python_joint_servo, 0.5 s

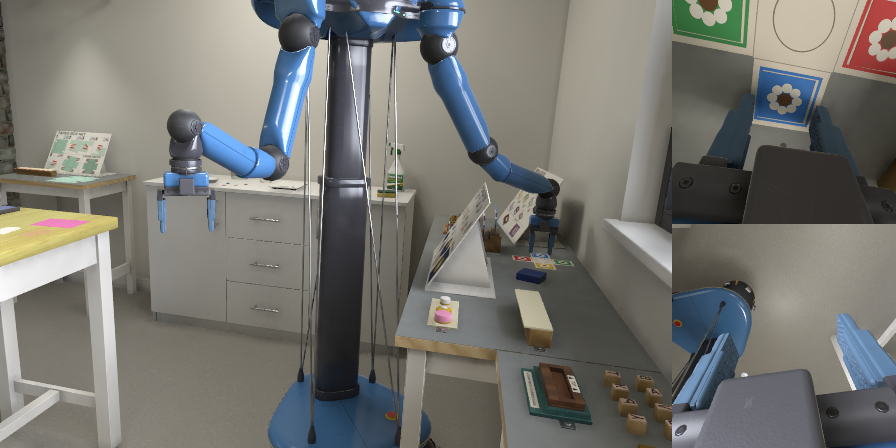R joints 48 13 102 0 -115 -48, 359 -531 1038, 0 0 -100, 0 -100 0, 94. L joints 93 26 46 0 -72 -124, 55 699 839, 0 0 -100, -52 -86 0, 53. Torso joints 841. Base. Camera 1557 -556 1318, -93 30 -22, 29 95 4
right.servo_j([0.846, 0.229, 1.782, 0.000, -2.010, -0.846])
right.gripper.move(0.094)
left.servo_j([1.623, 0.459, 0.798, 0.001, -1.259, -2.165])
left.gripper.move(0.053)
torso.move(0.841)
base.move(0.000, 0.000, 0.000)

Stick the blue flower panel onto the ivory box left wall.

right.servo_j([0.846, 0.229, 1.781, 0.000, -2.010, -0.846])
left.servo_j([1.607, 0.435, 0.835, 0.001, -1.274, -2.150])
